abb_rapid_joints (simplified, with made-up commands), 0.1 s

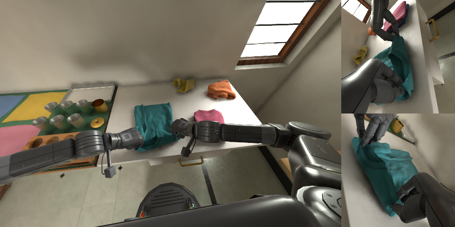R joints 55 51 -79 134 27 -61 45, 366 -82 865, 15 4 -99, 74 66 14, 0, tips 14 38 123, 22 50 126, 3 48 126, -13 47 122, -28 49 110. L joints 60 60 -83 135 45 -48 13, 336 109 866, 19 0 -98, -40 91 -8, 0, tips 15 -44 124, 22 -57 127, 3 -50 127, -13 -47 122, -28 -49 109. Torso joints 295. Base. Head -8 48. Camera 88 -11 1381, 63 -9 -77, -14 -99 1
T_ROB_R: MoveAbsJ [54.7,50.9,-78.9,133.9,26.8,-60.7,45.2], v10, fine, tool0;
T_ROB_R: g_MoveTo 0.0;
T_ROB_R: Set_thumb [13.9,38.2,122.7];
T_ROB_R: Set_index [21.9,50.3,125.7];
T_ROB_R: Set_middle [3.0,48.1,126.2];
T_ROB_R: Set_ring [-12.6,46.9,121.7];
T_ROB_R: Set_little [-27.6,49.1,109.6];
T_ROB_L: MoveAbsJ [59.6,60.0,-82.5,135.2,45.4,-47.6,13.3], v10, fine, tool0;
T_ROB_L: g_MoveTo 0.0;
T_ROB_L: Set_thumb [14.9,-44.3,123.9];
T_ROB_L: Set_index [21.5,-56.5,127.2];
T_ROB_L: Set_middle [3.5,-50.4,127.2];
T_ROB_L: Set_ring [-12.8,-46.8,121.9];
T_ROB_L: Set_little [-27.5,-49.1,109.1];
Set_torso [294.8];
Set_base [0.0,0.0,0.0];
Set_head [-8.0,48.0];

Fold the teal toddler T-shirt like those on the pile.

T_ROB_R: MoveAbsJ [54.9,51.3,-78.7,134.7,27.4,-60.6,45.0], v40, fine, tool0;
T_ROB_R: Set_thumb [20.7,76.0,101.6];
T_ROB_R: Set_index [18.2,24.0,111.7];
T_ROB_R: Set_middle [5.7,34.1,118.0];
T_ROB_R: Set_ring [-12.6,47.3,121.6];
T_ROB_R: Set_little [-27.5,49.0,109.6];
T_ROB_L: MoveAbsJ [60.5,60.3,-82.5,136.0,46.8,-48.2,12.1], v40, fine, tool0;
T_ROB_L: Set_thumb [21.2,-85.1,97.8];
T_ROB_L: Set_index [18.7,-26.0,112.0];
T_ROB_L: Set_middle [5.4,-34.2,118.0];
T_ROB_L: Set_ring [-12.8,-47.6,121.9];
T_ROB_L: Set_little [-27.5,-49.3,109.0];
Set_base [0.0,0.1,0.0];
